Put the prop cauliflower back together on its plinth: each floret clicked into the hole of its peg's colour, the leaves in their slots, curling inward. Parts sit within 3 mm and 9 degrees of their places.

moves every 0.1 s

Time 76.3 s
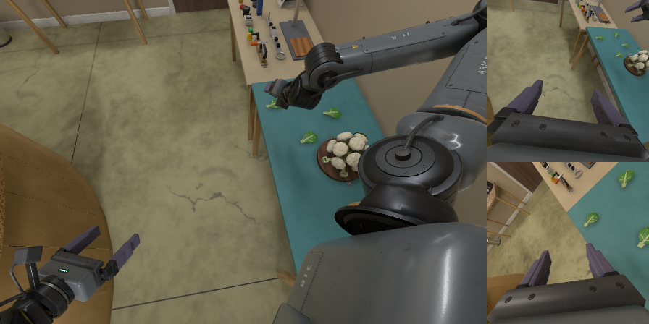C566 R533640379482571568589541481067e615556337 L431627260519566573598493481094e427607143

R500519500e500519500 L500519500e500519500
R500518500e500519500 L500518500e500519500
R500519500e500519500 L500519500e500519500
R500519500e500519500 L500519500e500519500
R500518500e500519500 L500518500e500519500
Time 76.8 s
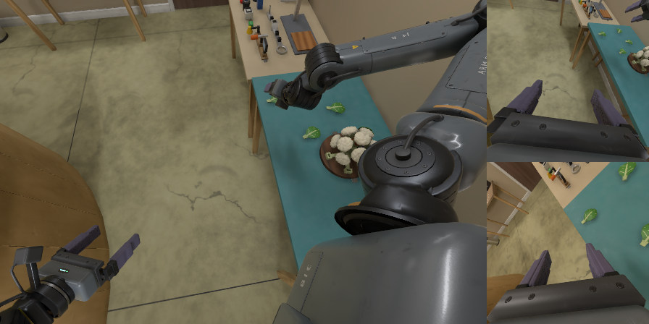C566 R530639379482571568589541482067e612555338 L428626260518566573598493482094e425606142

R500518500e500519500 L500518500e500519500
R500520500e500519500 L500520500e500519499
R500520500e500519500 L500520500e500519499
R500519500e500519500 L500519500e500519500
R500518500e500519500 L500518500e500519500
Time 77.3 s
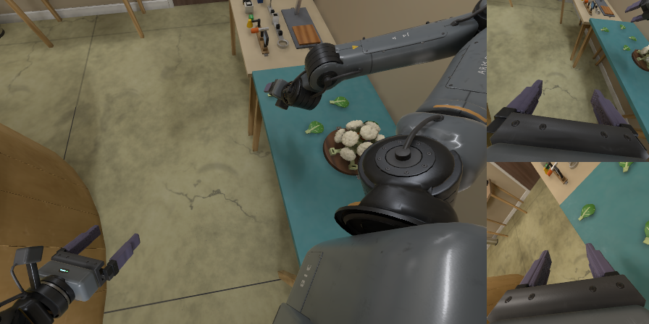C566 R527641380482571568589541481067e608557338 L423628262519566573598493481094e419608144

R500519500e500519500 L500519500e500519500
R500519500e500519500 L500519500e500519500
R500518500e500519500 L500519500e500519500
R500518500e500519500 L500518500e500519500
R500518500e500519500 L500518500e500519500
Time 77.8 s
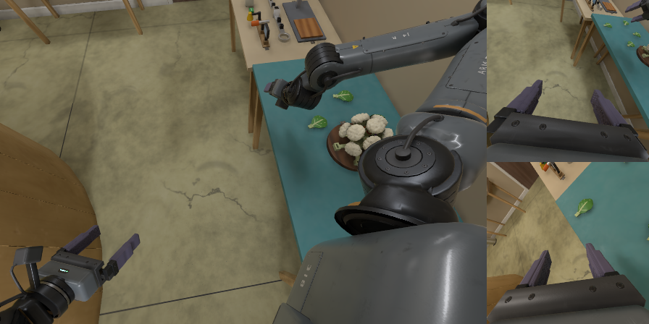C566 R529639381482571568589541481067e610555339 L426627262519566573598493481094e423607144

R500518500e500519500 L500518500e500519500
R500519500e500519500 L500519500e500519500
R500519500e500519500 L500519500e500519500
R500519500e500519500 L500519500e500519500
R500519500e500519500 L500519500e500519500
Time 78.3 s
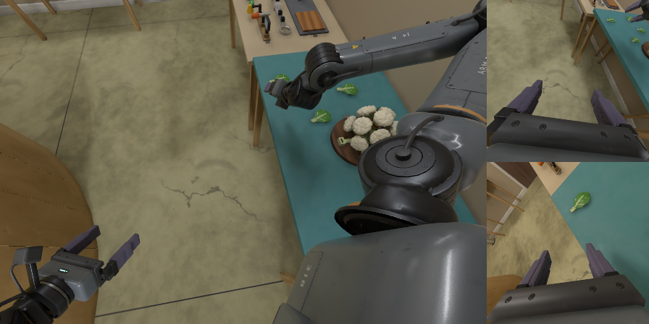C566 R531641379482571568589541481067e612556337 L428628260519566573598493481094e424608143

R500519500e500519500 L500519500e500519500
R500518500e500519500 L500518500e500519500
R500518500e500519500 L500518500e500518500
R500518500e500518500 L500518500e500518500
R500519500e500518500 L500519500e500518500
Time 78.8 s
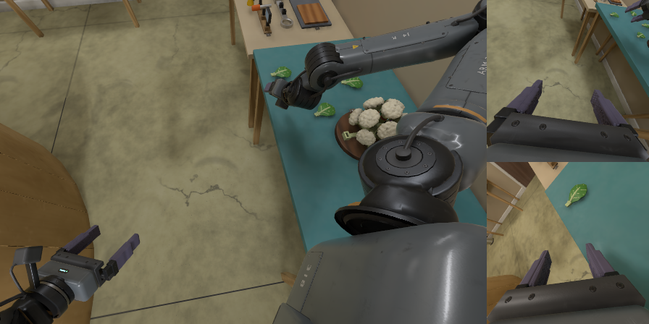C566 R529638379482571568589541481067e610554336 L426625260519566573598493481094e422605142

R500519500e500518500 L500519500e500518500
R500518500e500518500 L500518500e500518500
R500515500e500518500 L500515500e499517500
R500511500e501517499 L500511500e498515501
R500507500e501511499 L500507500e498510501
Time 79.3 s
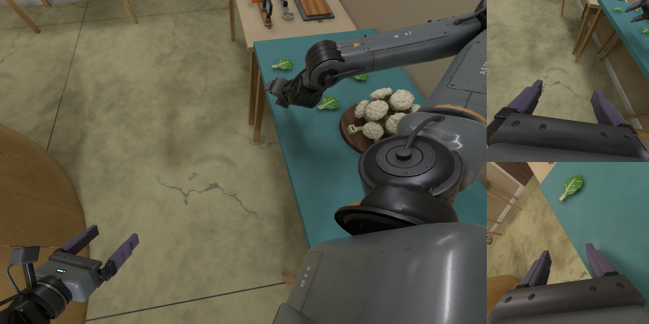C566 R528636380482571568589541481067e609554337 L424624261519566572598493481094e419605144

L500503500
hold
hold
hold
hold
R507504507498499497514
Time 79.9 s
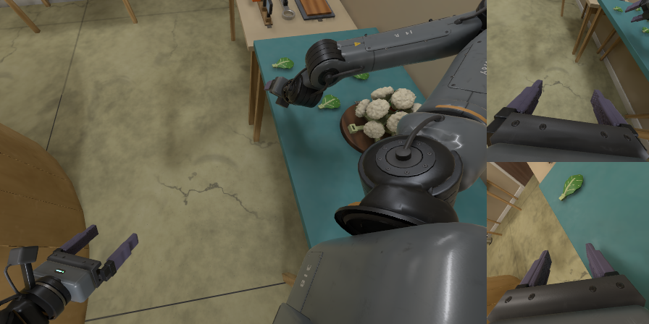C566 R528635380482571568589541481067e609554337 L424623261519566572598493480094e419605144

R515507516495497494500
R524509526492494491500
R532510532490492490500
R537509534490490492500
R539506534491488495500e512491485
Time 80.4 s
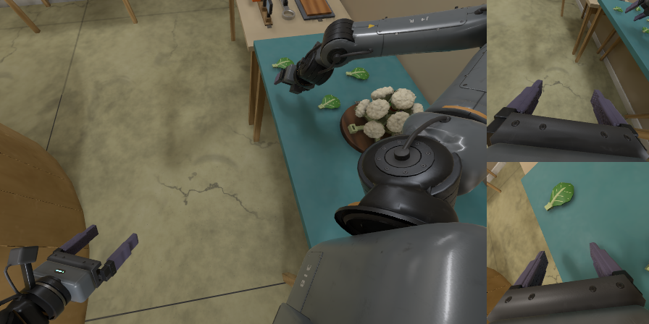C566 R542640394486582555596524487081e614548331 L424623261519566573598493480094e419605144

R541503532493486497500
R542500530495484499500
R543497527497484501500
R545496525500484503500
R546495521503483504500
